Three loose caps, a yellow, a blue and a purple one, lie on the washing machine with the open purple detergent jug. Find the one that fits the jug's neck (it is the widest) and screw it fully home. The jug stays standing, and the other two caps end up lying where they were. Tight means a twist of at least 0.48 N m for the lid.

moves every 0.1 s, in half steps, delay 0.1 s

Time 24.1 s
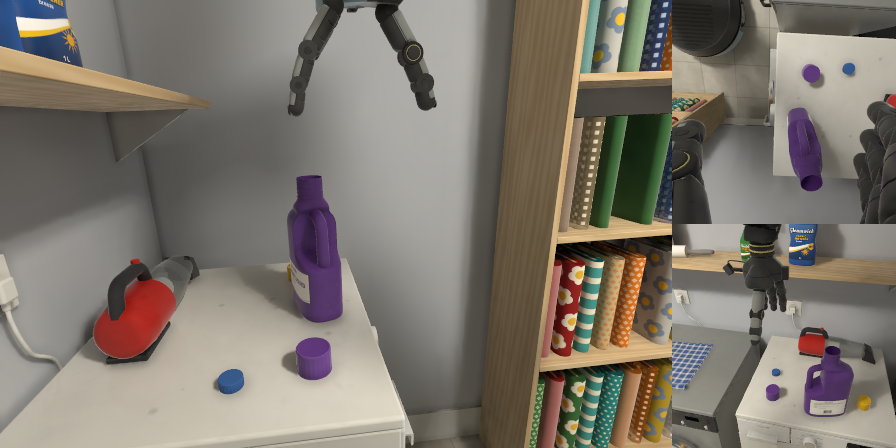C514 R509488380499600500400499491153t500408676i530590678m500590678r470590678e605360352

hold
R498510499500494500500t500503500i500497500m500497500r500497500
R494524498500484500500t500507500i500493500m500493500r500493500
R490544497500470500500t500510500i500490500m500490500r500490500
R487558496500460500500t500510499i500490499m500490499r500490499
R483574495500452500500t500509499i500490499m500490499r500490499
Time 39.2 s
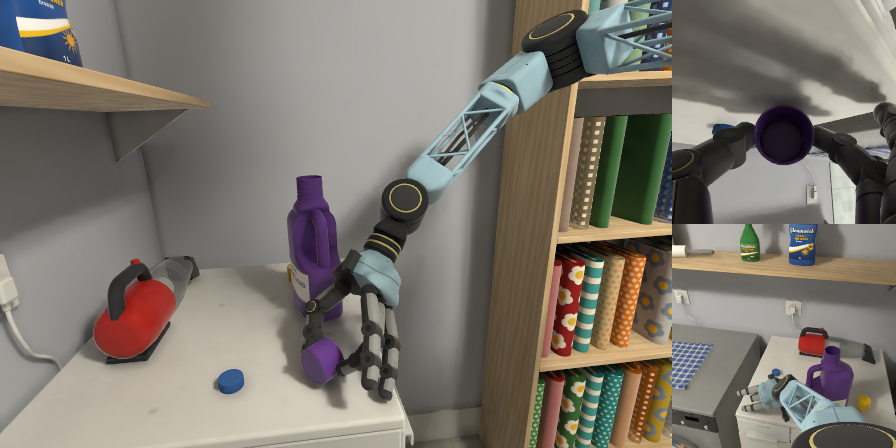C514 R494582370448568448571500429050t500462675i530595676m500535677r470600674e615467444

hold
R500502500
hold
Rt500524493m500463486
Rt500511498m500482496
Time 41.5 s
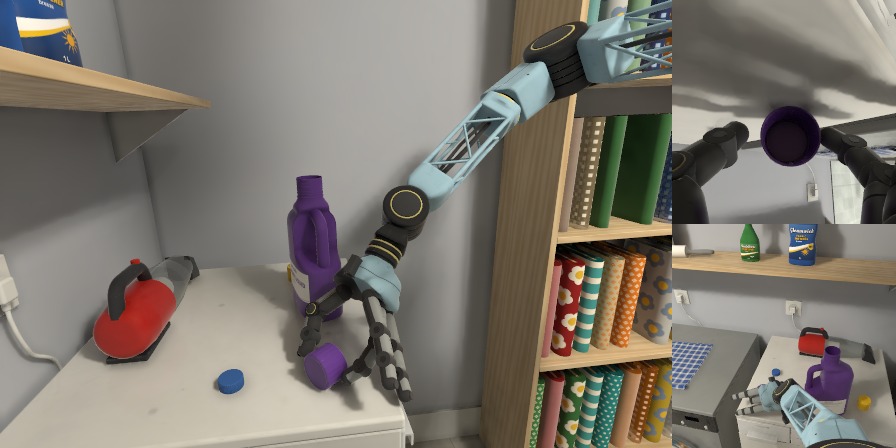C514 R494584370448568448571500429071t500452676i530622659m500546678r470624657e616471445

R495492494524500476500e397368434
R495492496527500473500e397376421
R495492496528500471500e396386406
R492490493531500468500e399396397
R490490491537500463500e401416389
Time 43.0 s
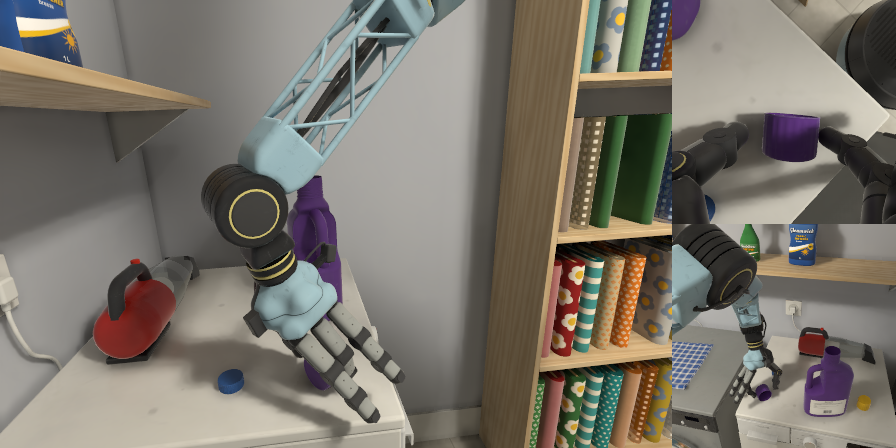C514 R489582366528592527571500429071t500452676i530622659m500546678r470624657e552441373

R496506492531500470500
R498506493527500475500
R499506496521498479500
R499504496515498486500
hold
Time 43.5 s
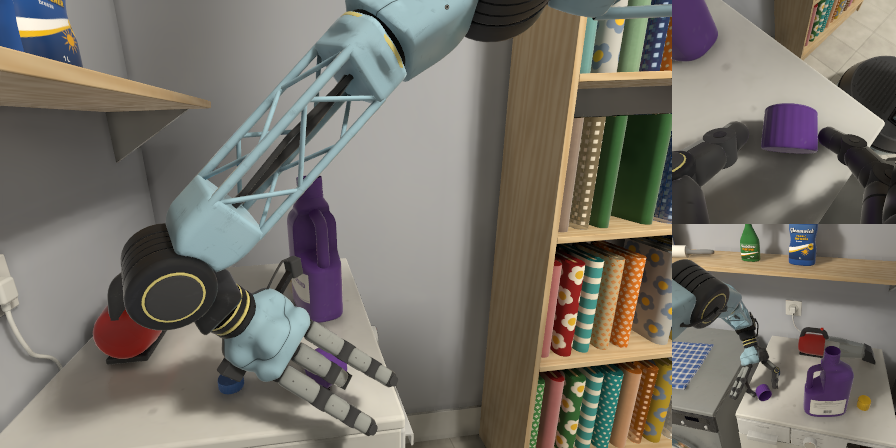C514 R488582365547575546570500429071t500452676i530622659m500546678r470624657e544460352

hold
hold
hold
R499502496500502500500t500502500i500503497m500498500
R499502491500504500500t500504500i500502498m500494500r500499501
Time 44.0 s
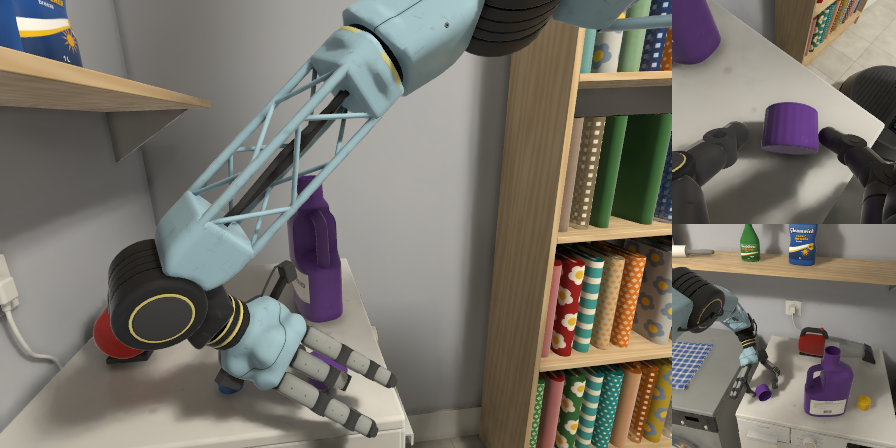C514 R488583365550571550571500430071t500452676i530622659m500546678r470624657e543463349

Rt500512499i500499500m500481497r500495505
Rt500502500i500503497m500498500r500501500
Rt500503500m500500501
Rt500507499i500505495m500491499r500501499
Rt500517497i500501499m500473493r500497503
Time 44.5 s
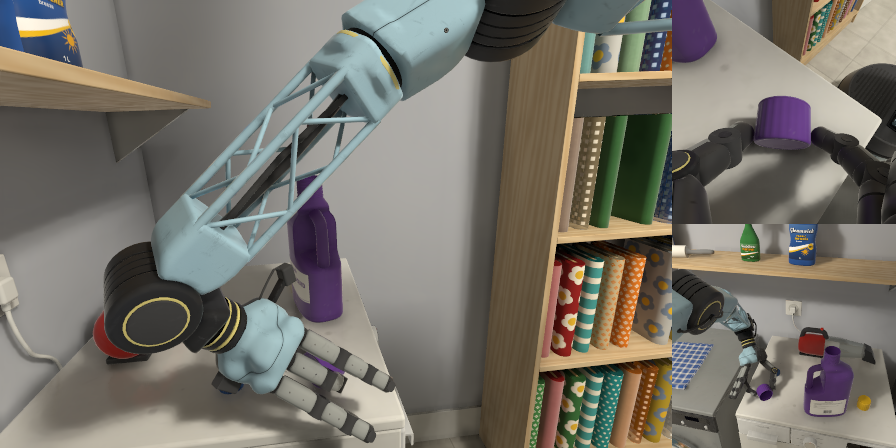C514 R488583363551571549570500428058t500458675i530619662m500539678r470624658e543465349

Rt500526493i500497503m500460485r500493506
Rt500526493i500495504m500463486r500491507
Rt500526493i500494504m500464487r500491507
Rt500524494i500494504m500467489r500492506
Rt500522495i500493504m500469490r500492505
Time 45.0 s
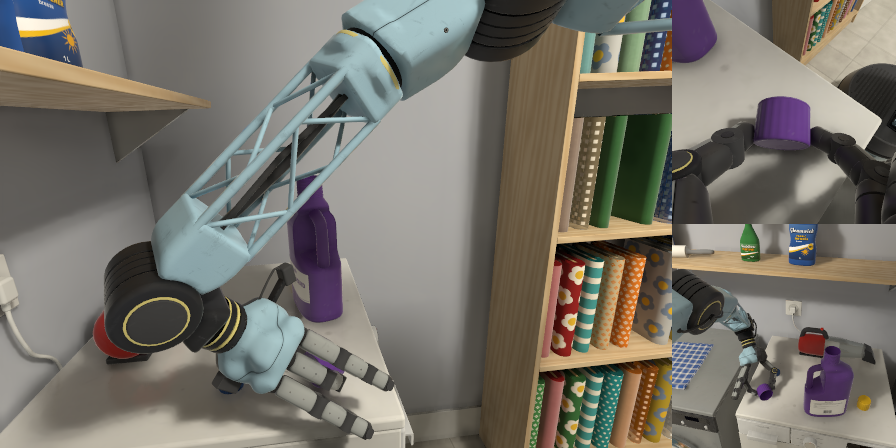C514 R488583363551571549570500428050t500460675i530614666m500534677r470614666e543464349

Rt500521495i500492505m500470491r500495503
Rt500520495i500492505m500471491r500497502
Rt500519495i500492504m500472491r500495503
Rm500472492
Rt500518496i500496502m500473492r500497501
